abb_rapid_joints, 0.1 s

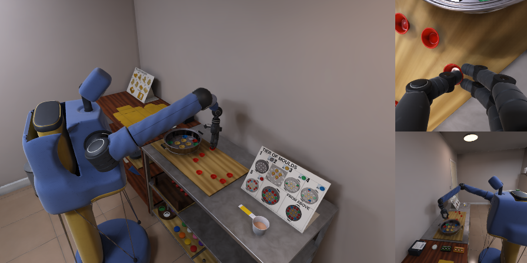R joints 112 1 -129 75 -73 37 109, 838 12 66, -16 -18 -97, 65 72 -24, 0, tips 0 -9 176, 15 9 178, -15 9 178. Torso joints 583. Base. Camera 60 -1252 1093, 39 76 -52, 90 -44 2
MoveAbsJ [112.4,0.6,-129.3,74.9,-72.8,36.5,109.1], vmax, fine, tool0;
g_MoveTo 0.0;
Set_thumb [0.0,-9.4,176.3];
Set_index [15.2,9.2,177.9];
Set_middle [-15.2,9.2,178.0];
Set_torso [583.4];
Set_base [0.0,0.0,0.0];

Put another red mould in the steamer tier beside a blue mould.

MoveAbsJ [115.9,0.8,-128.8,75.7,-74.3,40.0,111.3], vmax, fine, tool0;
Set_thumb [0.0,-4.7,174.5];
Set_index [15.2,5.4,176.0];
Set_middle [-15.2,5.4,176.1];
